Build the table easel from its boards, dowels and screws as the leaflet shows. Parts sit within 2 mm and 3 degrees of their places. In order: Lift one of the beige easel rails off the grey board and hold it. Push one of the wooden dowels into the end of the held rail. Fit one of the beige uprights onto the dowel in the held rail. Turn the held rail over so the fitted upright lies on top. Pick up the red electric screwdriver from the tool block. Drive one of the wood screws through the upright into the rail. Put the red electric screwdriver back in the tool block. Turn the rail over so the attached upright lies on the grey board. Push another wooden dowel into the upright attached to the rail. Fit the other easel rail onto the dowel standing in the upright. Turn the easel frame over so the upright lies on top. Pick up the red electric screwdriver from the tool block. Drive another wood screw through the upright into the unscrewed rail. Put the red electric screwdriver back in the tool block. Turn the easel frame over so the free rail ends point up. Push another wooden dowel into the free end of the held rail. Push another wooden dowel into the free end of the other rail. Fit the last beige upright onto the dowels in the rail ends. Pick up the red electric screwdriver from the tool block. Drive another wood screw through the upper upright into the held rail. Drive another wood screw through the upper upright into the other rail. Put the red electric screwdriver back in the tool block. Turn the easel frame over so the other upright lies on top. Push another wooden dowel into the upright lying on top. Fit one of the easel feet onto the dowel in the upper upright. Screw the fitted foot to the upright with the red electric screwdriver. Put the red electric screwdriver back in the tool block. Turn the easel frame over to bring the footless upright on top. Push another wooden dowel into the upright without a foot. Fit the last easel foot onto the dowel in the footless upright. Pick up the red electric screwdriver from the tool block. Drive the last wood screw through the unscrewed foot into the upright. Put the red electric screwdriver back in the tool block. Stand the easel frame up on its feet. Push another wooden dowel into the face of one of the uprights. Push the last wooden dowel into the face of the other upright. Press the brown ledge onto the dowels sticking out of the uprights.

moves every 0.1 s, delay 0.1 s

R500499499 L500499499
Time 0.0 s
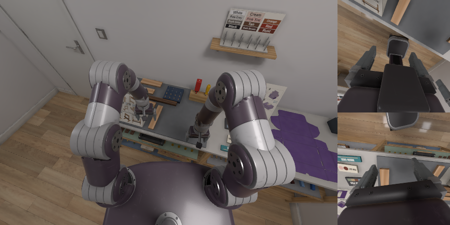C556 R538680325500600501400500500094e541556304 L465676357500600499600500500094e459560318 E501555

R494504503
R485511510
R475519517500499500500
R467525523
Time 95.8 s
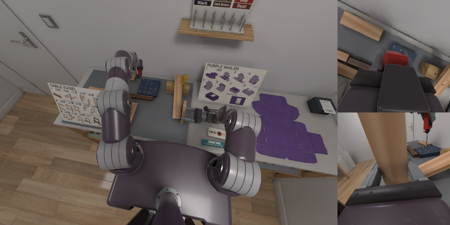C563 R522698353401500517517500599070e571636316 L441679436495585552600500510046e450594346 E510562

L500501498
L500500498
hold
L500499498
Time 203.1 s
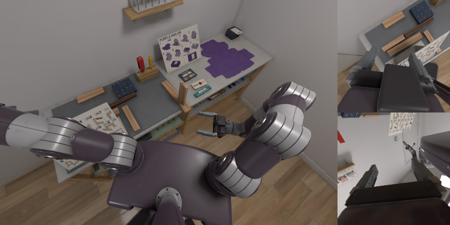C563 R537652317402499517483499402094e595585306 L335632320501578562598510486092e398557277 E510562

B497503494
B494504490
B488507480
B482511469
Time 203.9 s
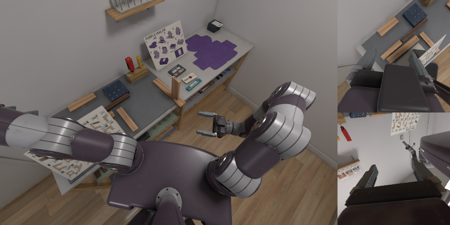C563 R536652317402499517483499402094e594584303 L334632320501578562598510486092e396557276 E510562

B461527429
B459529425
B458530422
B458531422
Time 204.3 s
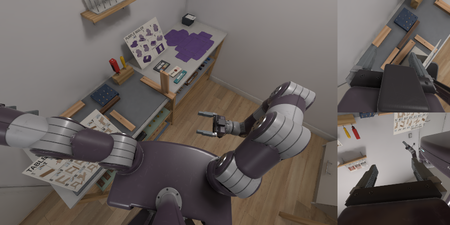C563 R536652317402499517483499402094e594585302 L334632320501578562598510486092e395557277 E510562

B459530424
B460528427
B462526431
B465525436
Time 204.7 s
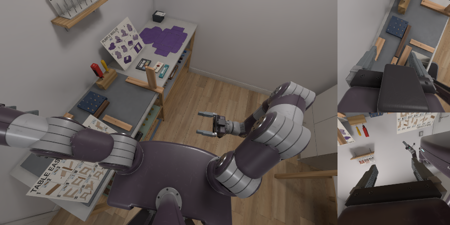C563 R536652317402499517483499402094e595585303 L335632320501578562598510486092e396557277 E510562

B469522444
B474518452
B479514461
B484510471
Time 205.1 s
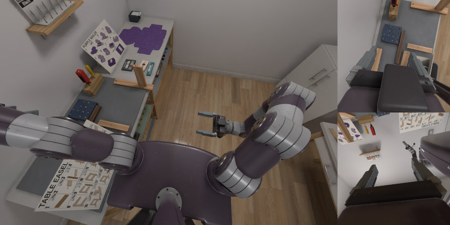C563 R537652317402499517483499402094e595585306 L335632320501578563598510486092e397557277 E510562

B490506482
B495503493
B494508499
B486519501
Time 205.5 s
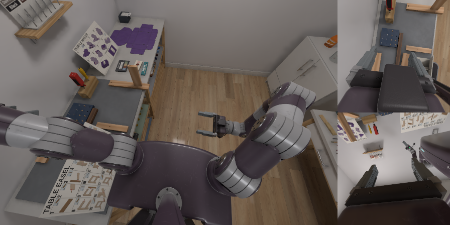C563 R536652317402499517483499402094e594585307 L335632320501578562598510486092e396557276 E510562

B477531500
B471538500
B469540500
B474535500
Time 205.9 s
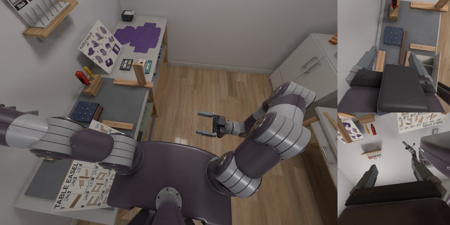C563 R536652316401499517483499401094e592584305 L334632319501578562598510486092e394557274 E510562

B481525500
B491511500
hold
hold
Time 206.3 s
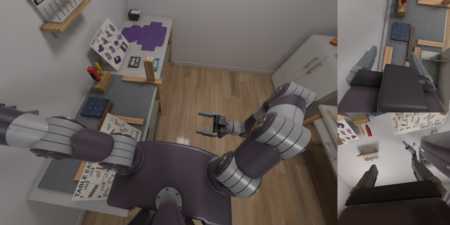C563 R538652317402499517483499402094e598585308 L337632320501578563598510486092e401556278 E510562

hold
hold
hold
hold
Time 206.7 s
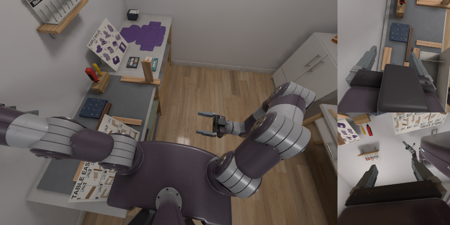C563 R536652317402499517483499402094e594585307 L335632320501578562598510486092e396557276 E510562

hold
hold
hold
hold
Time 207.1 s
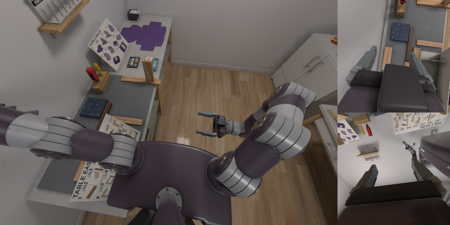C563 R536652317402499517483499402094e594585307 L335632320501578562598510486092e397557276 E510562

R499502499 L500503499
R500508499e500509500 L500508499e500509500
R501516499e500516499 L501515499e500517500
R502521500e500522500 L502520500e500521500
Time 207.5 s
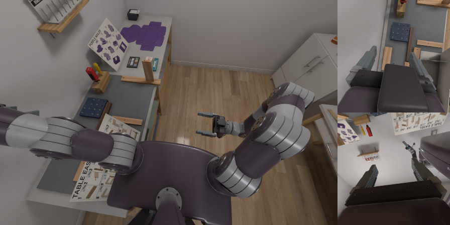C563 R536652317402499517483499402094e595586307 L335632320501578562598510486092e397558276 E510562

R502524500e501524501 L501522500e499522500
R501524499e501524501 L501523499e499522500
R500521499e500521500 L501520499e500520500
R501518499e500518500 L501517499e500519500
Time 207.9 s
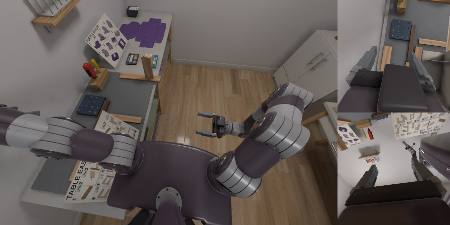C563 R536654317402499517483499402094e595587307 L335634320501578562598510486092e396559276 E510562

R501520499e500520500 L501519499e500520500
R501519499e500519500 L501518499e500520500
R501518500e500518500 L501517500e500519500
R501518500e500518500 L501517500e500519500
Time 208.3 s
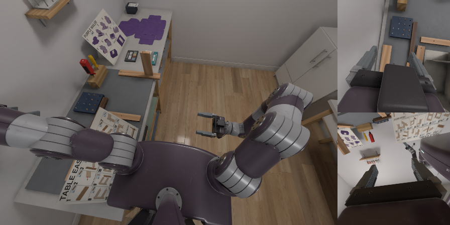C563 R536654317402499517483499402094e595587307 L335633320501578562598510486092e396559276 E510562

R501518499e500519500 L501518499e500519500
R501515499e499515499 L501515499e501518500
R501509499e498509498 L501508499e502513500
hold
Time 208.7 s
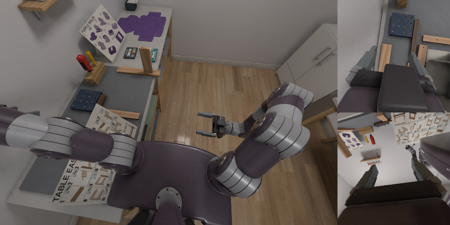C563 R536653317402499517483499402094e594585307 L335633320501578562598510486092e397558276 E510562

hold
hold
hold
R501500500
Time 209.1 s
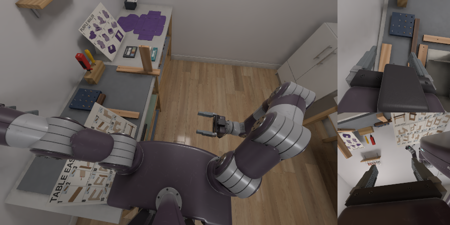C563 R536652317402499517483499402094e594585307 L335632320501578562598510486092e397557276 E510562

E506498
E526492
E556483
E589472
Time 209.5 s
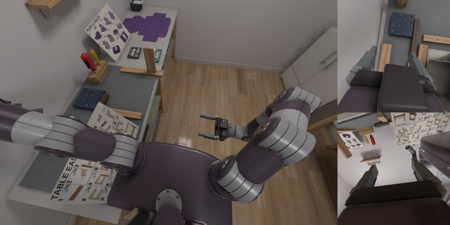C561 R544653313404499527473499404094e601585297 L344632335507578562597510476092e401558285 E515560

E617463
E636457
E643456
E638458
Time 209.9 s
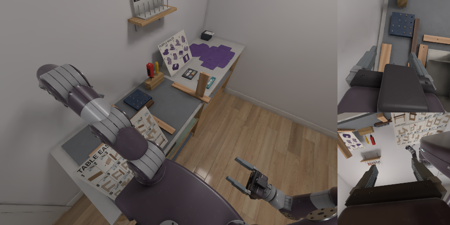C553 R576655281426499568432499426094e619588241 L407635392534578552575510435092e436560322 E542552

E621463
E593471
E558481
hold
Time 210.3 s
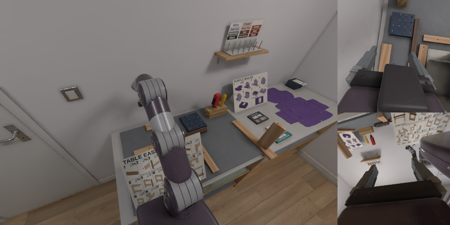C543 R591659234471499596404499471094e608591177 L503639415556578527532510406092e492564340 E573542

hold
hold
hold
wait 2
L498511502
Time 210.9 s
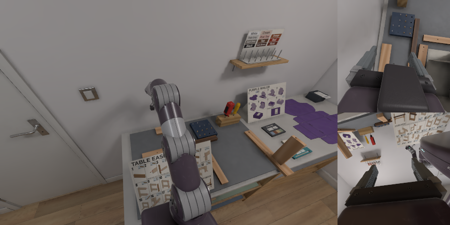C542 R591659230475499597403499475094e606592173 L510639414557578525528510405092e496564340 E575542

L495524506
L492536510500499500500
L491543512
L491546512
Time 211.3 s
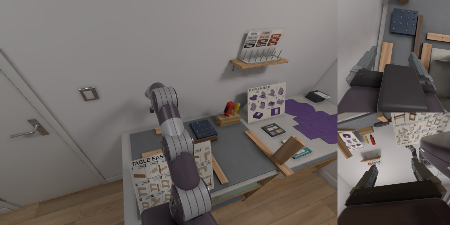C542 R591659230475499597403499475094e606592173 L507652418557578525529510405092e493575346 E575542

L491546512501498500500
L490546512
L491544512
L492538510500499501500
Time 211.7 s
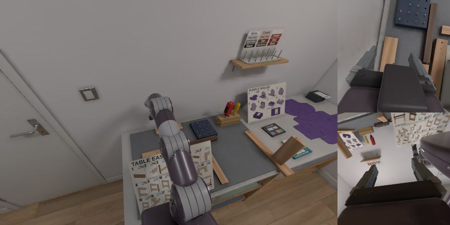C542 R591659230475499597403499475094e606592173 L503672423557578526530510405092e489593353 E575542

L494528507
L497516504501499500500
L498507501501499500500
L499502500
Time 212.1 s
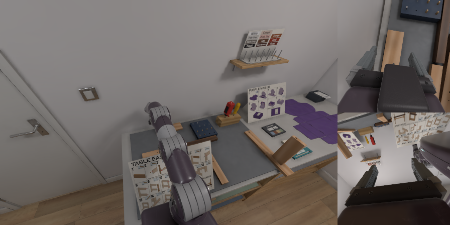C542 R591659230475499597403499475094e606592172 L502683426556578527531510405092e488602355 E575542

hold
hold
hold
hold
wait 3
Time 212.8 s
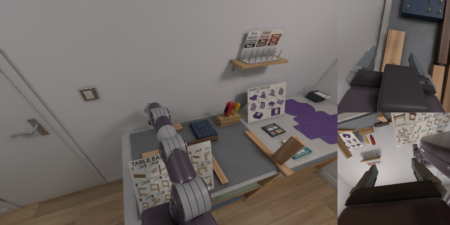C542 R591659230475499597403499475094e606592173 L501684427556578527531510405092e488602355 E575542

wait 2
L500507500
L500516501500501500500
L500523502
L499527502500501500500
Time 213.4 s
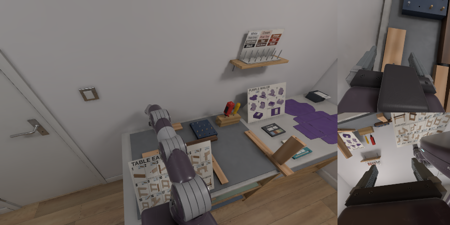C542 R591659230475499597403499475094e606592173 L501690427556578526530510405092e488610356 E575542

L499525501
L500521500
L500516499
L500511499
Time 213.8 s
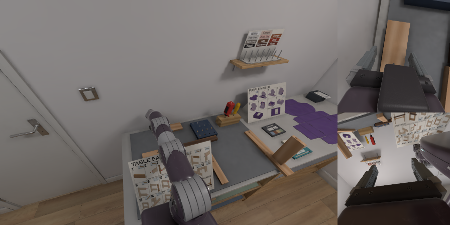C542 R591659230475499597403499475094e606592172 L501701428557578525529510405092e488621356 E575542

L500506499
L500502499
hold
hold
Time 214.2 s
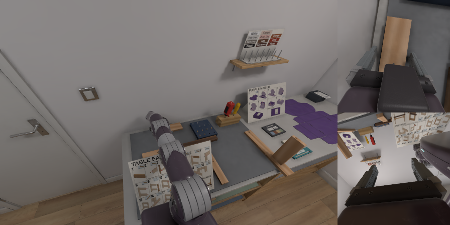C542 R591659230475499597403499475094e606592173 L501703428556578526529510405092e488623356 E575542

L500499499500501500460
L500499499500501500460
L500499499500500500460
L500498500501500500490
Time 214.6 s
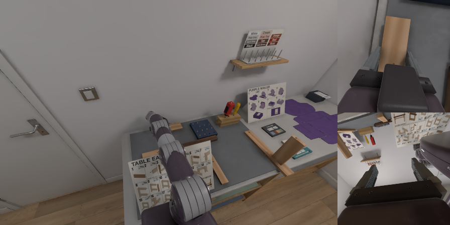C542 R591659230475499597403499475094e606592173 L501703428557578525529510405070e488624356 E575542

L500498499501500500490
L500498499500500500490
hold
hold
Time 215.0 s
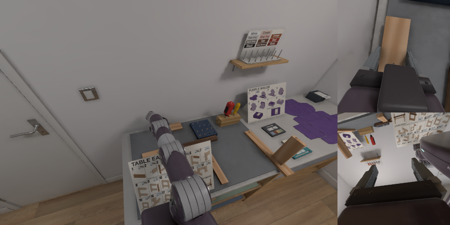C542 R591659230475499597403499475094e606592172 L501703428557578525529510405070e488624356 E575542

hold
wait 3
L499498499
hold
hold
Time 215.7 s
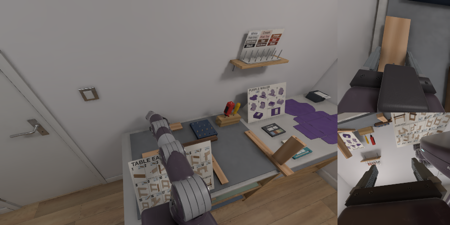C542 R591659230475499597403499475094e606592172 L501703428557578525529510405070e488624356 E575542

L500498499
hold
R499501498 L500496499
R494509496 L500488499
R489519493 L502478497
R484528489 L510470493500504500500
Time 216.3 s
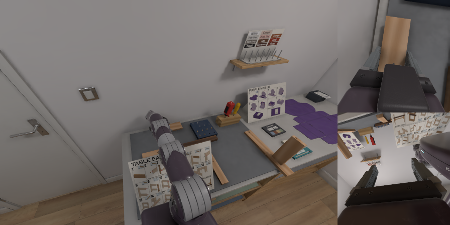C542 R590662229475499597403499475094e607596170 L501700428557578525529510405070e488618356 E575542

R480535487 L521467488501510499500
R478537487 L535473481502516499500
R479537488499499499500 L545482476502521499500
R479537488 L549486476503523498500
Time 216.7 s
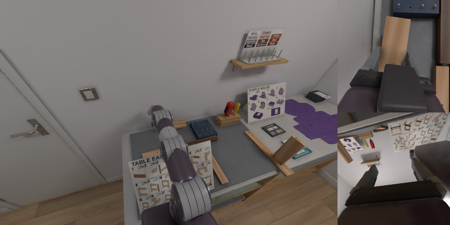C542 R581677224475498597403499475094e605613161 L513688422561578517512513401070e494603357 E575542

R479536488 L550487476504524498500
R478537488 L550486475505524498500
R478537487 L550486474506525497500
R483530489 L549486475507525496500
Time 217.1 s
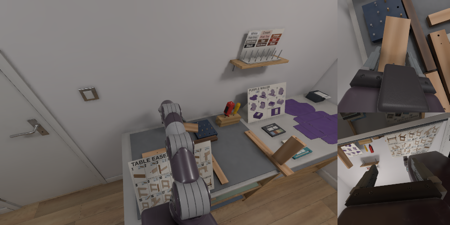C542 R573692219474499597403500474094e600626154 L532683413565576502481518404070e502597357 E575542

R487522493 L549486475508524496500
R492513496 L548486475508524495500
R497506497 L548486475509525495500
R499502498 L548486474510525495500
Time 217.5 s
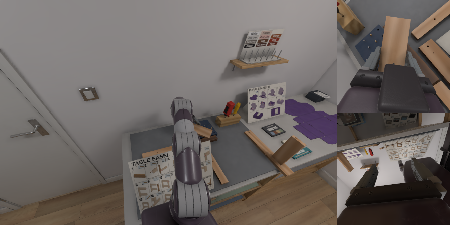C542 R567703216474499597403500474094e594637149 L556677402567573484446533423070e518591357 E575542

L547485474510525494500
L547485474511525493500
L547486475511525492500
R499500499 L547486474512526491500
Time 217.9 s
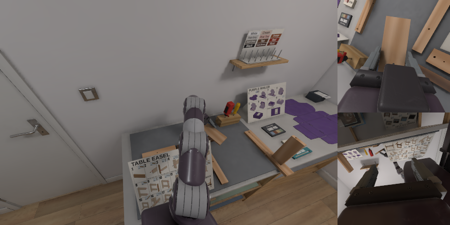C542 R566703216474500597403500474094e594637149 L577671391564571471426549455070e530587354 E575542

L546485475513525491500
L545485474513525491500
L544485472512525490500
L542485469512525489500
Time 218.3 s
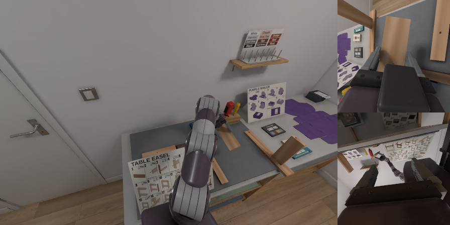C542 R566703216474500597403500474094e593637149 L597666380560569460423564496070e543585350 E575542

L539485466511524489500
L535484461509524489500
L531484457508524489500
L527485453507524489500
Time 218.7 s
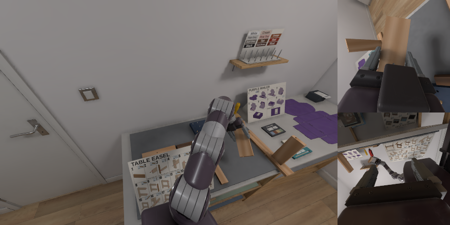C542 R566703216474500597403500474094e593637149 L614660364554567450440573533070e553582343 E575542

L523485452506524489500
L521486451506524489500
L521486450506524488500
L521485452505524487500
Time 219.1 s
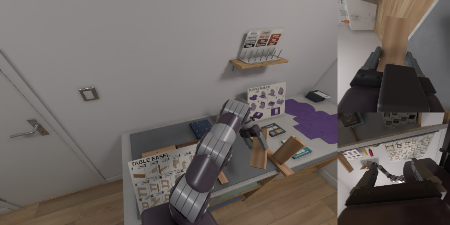C542 R566703216474500597403500474094e593637149 L625654343544565439469575558070e562578334 E575542

L520486451505525486500
L520486451506525485500
L520486453506524484500
L520486455505523484500
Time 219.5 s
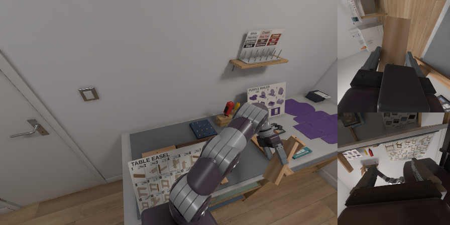C542 R566703216474499597403500474094e593637149 L634648322533563430510571569070e569576324 E575542

L520486455505523483500
L519487456505523482500
L519487456505523482500
L519487457504522482500
